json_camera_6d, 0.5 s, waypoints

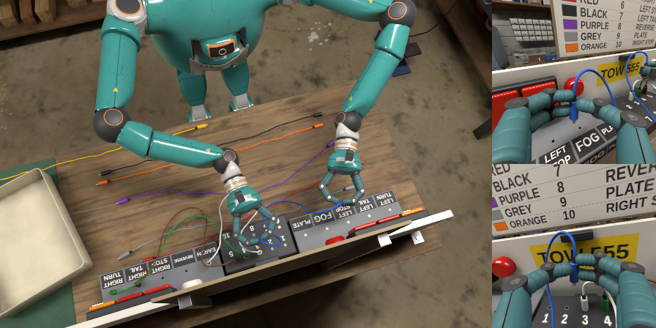R 39 198 947, 40 88 -27, -92 40 -5, 4, tips 0 -11 128, 12 10 130, -12 11 131. L 246 108 984, -15 95 -26, -98 -12 15, 3, tips 0 11 129, 12 -8 130, -12 -11 130. Base. Camera 1110, 1 -35 -94
{"right": {"position": [0.039, 0.198, 0.947], "rotation": [-0.064, -0.262, -0.963, -0.915, 0.401, -0.048], "gripper": 0.004, "thumb": [0.000, -0.011, 0.128], "index": [0.012, 0.010, 0.130], "middle": [-0.012, 0.011, 0.131]}, "left": {"position": [0.246, 0.108, 0.984], "rotation": [-0.112, -0.277, -0.954, -0.982, -0.116, 0.149], "gripper": 0.003, "thumb": [0.000, 0.011, 0.129], "index": [0.012, -0.008, 0.130], "middle": [-0.012, -0.011, 0.130]}, "base": [0.000, 0.000, 0.000]}

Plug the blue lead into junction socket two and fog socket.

{"right": {"position": [0.072, 0.225, 0.987], "rotation": [0.058, -0.319, -0.946, -0.998, -0.026, -0.052], "gripper": 0.000, "thumb": [0.000, 0.007, 0.116], "index": [0.012, -0.006, 0.121], "middle": [-0.012, -0.007, 0.120]}, "left": {"position": [0.233, 0.159, 1.011], "rotation": [-0.038, -0.351, -0.936, -0.994, 0.113, -0.002], "gripper": 0.000, "thumb": [0.000, -0.008, 0.116], "index": [0.012, 0.006, 0.121], "middle": [-0.012, 0.006, 0.120]}, "base": [0.000, 0.000, 0.000]}
